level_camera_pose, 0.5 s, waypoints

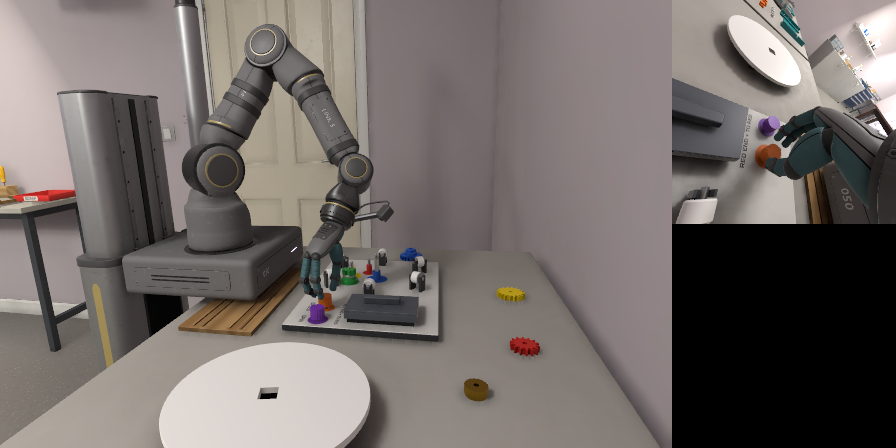R -31 269 686, 1 100 -1, -69 0 -72, 25, tips 13 21 104, 21 58 106, 5 59 105. Base. Camera 319, -1 22 98, 100 5 0
R492567421501600499431500428025t500500500i500500500m500500500 B500500500

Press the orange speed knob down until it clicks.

R492566421501600498431500428022t500502501i499497500m500496500 B499500500
